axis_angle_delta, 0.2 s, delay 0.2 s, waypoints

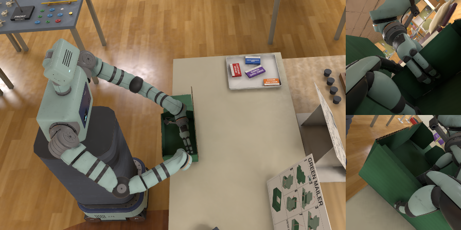R 529 -152 32, 0 -1 -100, -5 100 -1, 6, tips 13 36 103, 18 55 105, 3 55 105. L 562 -94 65, 14 -48 -87, -26 83 -50, 81, tips 12 11 103, 19 -89 104, 4 -95 104. Base. Camera 660 -950 1519, -10 59 -80, 99 2 -11

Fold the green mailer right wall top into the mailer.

right position: 0.1 0.0 0.1; rotation: 1.00 -0.10 0.00 0.6; gripper: 0.0; thumb: 0.1 0.6 -0.2; index: 0.0 -0.2 -0.1; middle: 0.0 -0.1 -0.1
left position: 0.2 0.0 -1.3; rotation: 0.90 0.36 0.26 2.5; gripper: 7.5; thumb: 0.1 -0.1 0.1; index: -0.3 1.5 0.3; middle: -0.1 1.3 0.3
base: 0.0 0.0 0.0
